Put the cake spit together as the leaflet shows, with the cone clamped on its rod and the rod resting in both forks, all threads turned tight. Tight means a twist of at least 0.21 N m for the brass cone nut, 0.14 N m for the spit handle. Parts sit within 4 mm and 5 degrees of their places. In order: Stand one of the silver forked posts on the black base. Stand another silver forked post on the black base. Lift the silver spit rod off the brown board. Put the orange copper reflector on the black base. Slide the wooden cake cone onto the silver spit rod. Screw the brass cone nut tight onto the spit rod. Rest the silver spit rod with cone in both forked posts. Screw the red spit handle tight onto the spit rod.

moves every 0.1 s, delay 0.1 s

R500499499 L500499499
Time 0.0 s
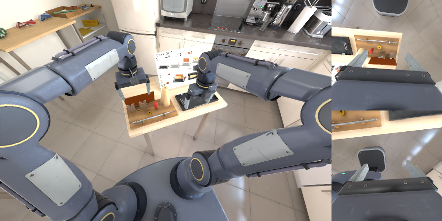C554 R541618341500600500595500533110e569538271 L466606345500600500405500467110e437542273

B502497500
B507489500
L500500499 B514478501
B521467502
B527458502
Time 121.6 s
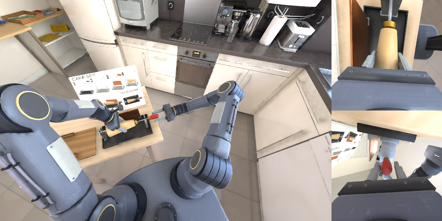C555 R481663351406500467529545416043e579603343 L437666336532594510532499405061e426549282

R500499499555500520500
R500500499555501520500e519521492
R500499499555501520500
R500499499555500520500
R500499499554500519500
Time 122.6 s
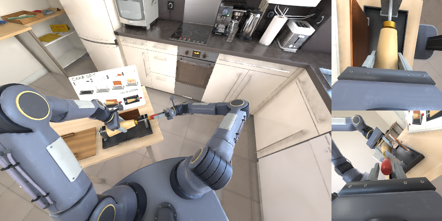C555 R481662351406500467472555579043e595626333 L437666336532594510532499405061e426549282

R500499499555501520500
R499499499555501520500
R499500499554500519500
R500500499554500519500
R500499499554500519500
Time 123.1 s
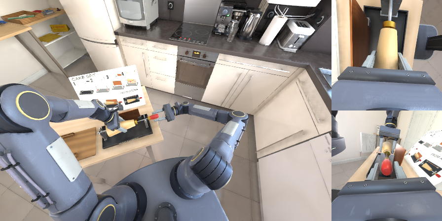C555 R481662351406500467471455585043e597642326 L437666336532594510532499405061e426549282

R500499499551501518500e497536484
R500499498533500512500
hold
hold
R499499499500500500495
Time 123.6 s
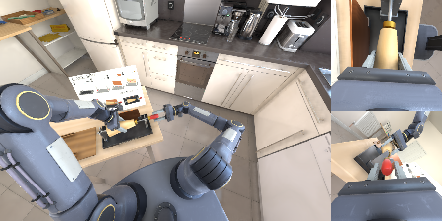C555 R481662351406500467485412544043e597652322 L437666336532594510532499405061e426549282

hold
R500499499500501500495
hold
R500500499500500500495
hold
hold
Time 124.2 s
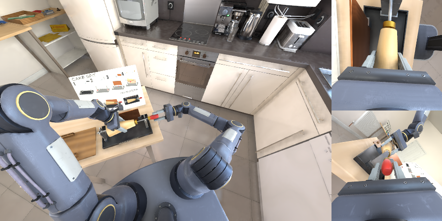C555 R481662351405499467485412544038e597652322 L437666336532594510532499405061e426549282

R500499499500500500495
R500499499500500500495
R500499499500500500495
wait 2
R500500499500500500495
hold
R500500499500500500504
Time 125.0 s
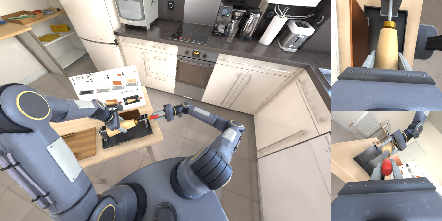C555 R481662351405499467485412544029e597652322 L437666336532594510532499405061e426549282

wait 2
R500499499478500492500
R499499499456500484500
R499500499447499481500
R500500499446499480500
R500500499446499480500
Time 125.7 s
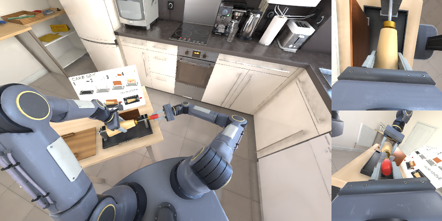C555 R481662351405499467470466589029e598641327 L437666336532594510532499405061e426549282

R500500499446499480500
R500500498445499480500
R500500498445499480500
R500500498446499480500
R500500498446499480500
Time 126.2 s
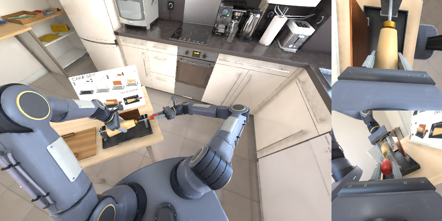C555 R481662351405499468475564573029e595625333 L437666336532594510532499405061e426549282

R500500498446498480500
R500500498446498481500
R500499498445499480500
R500499498445499480500
R500499499445499481500
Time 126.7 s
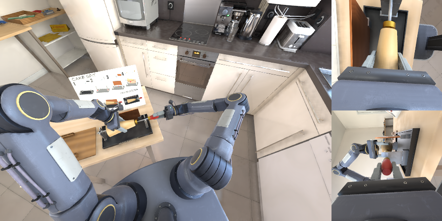C555 R481662351405500468505599484029e587612339 L437666336532594510532499405061e426549282

R499499499446499481500
R499499499446499481500
R500499499446499481500
R500499498446499481500
R500499498446499481500
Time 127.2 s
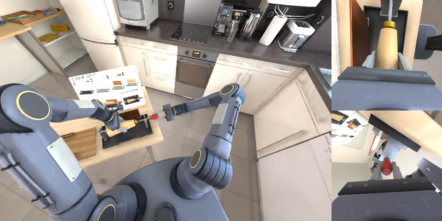C555 R481662351405500468530536412029e578602343 L437666336532594510532499405061e426549282

R500499498446499481500
R500499499444499480500
R500499499445499480500
R500499499445499480500e484492504
R500499498445499480500
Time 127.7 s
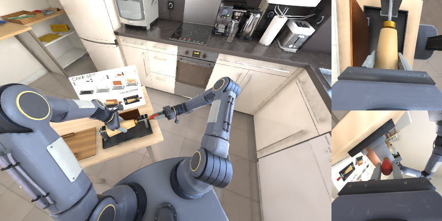C555 R481662351405500468525437426029e569596345 L437666336532594510532499405061e426549282

R500499498446499481500
R500499498445499480500
R500499499445499480500
R500499499445500480500
R500500499447500481504
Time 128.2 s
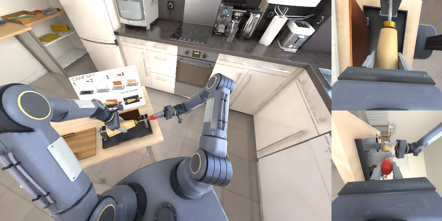C555 R481662351406500467496401512030e561592347 L437666336532594509532498405061e426549282

R500500499465500488500
R500499499487500495500
hold
hold
hold
hold
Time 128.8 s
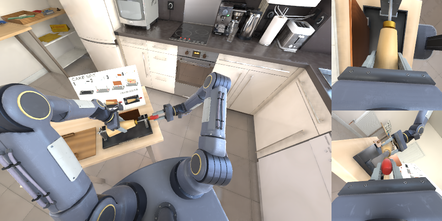C555 R481663351405500467486410541029e558591347 L437666336532594509532498405061e426549282

R500499499499500500521 L499499500501499501519
hold
L500499499501500500500
hold
hold
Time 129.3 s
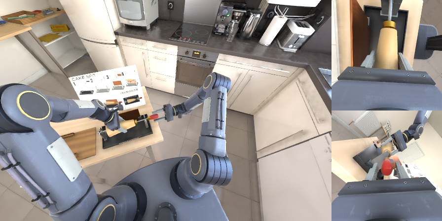C555 R481662351405499467486410541050e558591347 L437666336532594510532499405079e426549282

L500500499
R504500500 L498495499
R512500503 L496487498
R524499508 L492475496
R537499513 L488463495
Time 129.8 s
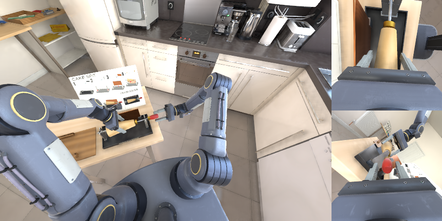C555 R486663353405499467486410541050e561591347 L435661336532594510532499405080e426547278

R544499515 L485454494
R543500514 L484453494
R533500511 L486458494
R518499506 L489469495
R507499502 L493480497
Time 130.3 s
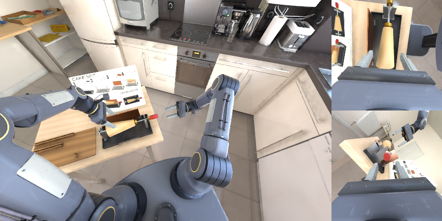C555 R504663359405499467486410541050e568592345 L428640333532594510532499405080e425540264

hold
hold
L500500499
hold
hold
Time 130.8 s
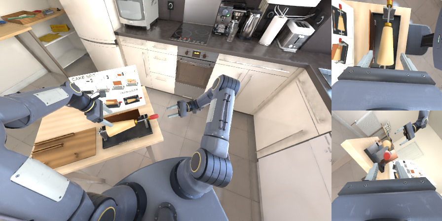C555 R504663359405499467486410541050e568593345 L427638333532594510532499405080e425540263

hold
hold
hold
hold
hold
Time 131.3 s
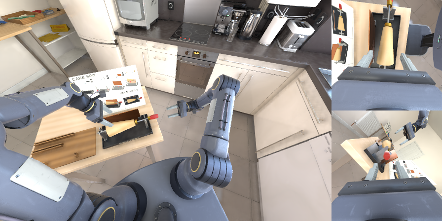C555 R504663359405499467486410541050e568593345 L427638333532594510532499405080e425540263

done
